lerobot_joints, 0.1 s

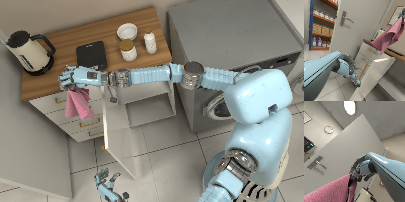R joints 114 11 -62 29 -150 12 -128, 839 229 1123, 61 37 -70, 59 39 71, 0, tips 17 80 125, 25 95 128, 6 95 127, -11 90 122, -27 93 106. L joints 29 103 -54 92 43 28 117, 574 417 803, 19 -84 -51, -96 -25 6, 45, tips 16 -59 127, 25 -120 127, 6 -120 127, -11 -121 122, -28 -123 106. Torso joints 224. Camera 150 448 1954, 35 -35 -87, -84 -52 -13
{"right_j1.pos": 114.4, "right_j2.pos": 10.7, "right_j3.pos": -62.4, "right_j4.pos": 28.9, "right_j5.pos": -149.9, "right_j6.pos": 12.5, "right_j7.pos": -127.8, "right_grip.pos": 0, "right_thumb_x.pos": 16.7, "right_thumb_y.pos": 79.6, "right_thumb_z.pos": 124.7, "right_index_x.pos": 24.9, "right_index_y.pos": 95.0, "right_index_z.pos": 127.7, "right_middle_x.pos": 6.1, "right_middle_y.pos": 94.7, "right_middle_z.pos": 127.3, "right_ring_x.pos": -11.0, "right_ring_y.pos": 90.0, "right_ring_z.pos": 122.4, "right_little_x.pos": -27.5, "right_little_y.pos": 93.2, "right_little_z.pos": 106.4, "left_j1.pos": 29.3, "left_j2.pos": 103.1, "left_j3.pos": -53.9, "left_j4.pos": 91.6, "left_j5.pos": 42.6, "left_j6.pos": 27.8, "left_j7.pos": 116.6, "left_grip.pos": 41, "left_thumb_x.pos": 16.3, "left_thumb_y.pos": -58.9, "left_thumb_z.pos": 127.4, "left_index_x.pos": 24.8, "left_index_y.pos": -120.2, "left_index_z.pos": 127.4, "left_middle_x.pos": 6.4, "left_middle_y.pos": -119.9, "left_middle_z.pos": 127.1, "left_ring_x.pos": -11.0, "left_ring_y.pos": -120.7, "left_ring_z.pos": 122.5, "left_little_x.pos": -27.6, "left_little_y.pos": -123.4, "left_little_z.pos": 106.0, "t1.pos": 223.6}

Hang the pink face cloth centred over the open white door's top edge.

{"right_j1.pos": 110.4, "right_j2.pos": 10.3, "right_j3.pos": -62.1, "right_j4.pos": 30.6, "right_j5.pos": -153.4, "right_j6.pos": 13.3, "right_j7.pos": -126.4, "right_grip.pos": 0, "right_thumb_x.pos": 17.4, "right_thumb_y.pos": 93.6, "right_thumb_z.pos": 120.2, "right_index_x.pos": 22.9, "right_index_y.pos": 84.8, "right_index_z.pos": 124.3, "right_middle_x.pos": 5.8, "right_middle_y.pos": 89.1, "right_middle_z.pos": 125.4, "right_ring_x.pos": -11.0, "right_ring_y.pos": 90.2, "right_ring_z.pos": 122.5, "right_little_x.pos": -27.6, "right_little_y.pos": 93.7, "right_little_z.pos": 106.3, "left_j1.pos": 29.3, "left_j2.pos": 103.1, "left_j3.pos": -53.9, "left_j4.pos": 91.6, "left_j5.pos": 42.6, "left_j6.pos": 27.9, "left_j7.pos": 116.6, "left_grip.pos": 41, "left_thumb_x.pos": 16.3, "left_thumb_y.pos": -57.7, "left_thumb_z.pos": 127.2, "left_index_x.pos": 24.7, "left_index_y.pos": -119.5, "left_index_z.pos": 127.4, "left_middle_x.pos": 6.3, "left_middle_y.pos": -120.1, "left_middle_z.pos": 127.2, "left_ring_x.pos": -11.3, "left_ring_y.pos": -120.1, "left_ring_z.pos": 122.5, "left_little_x.pos": -27.5, "left_little_y.pos": -123.6, "left_little_z.pos": 105.9, "t1.pos": 223.5}
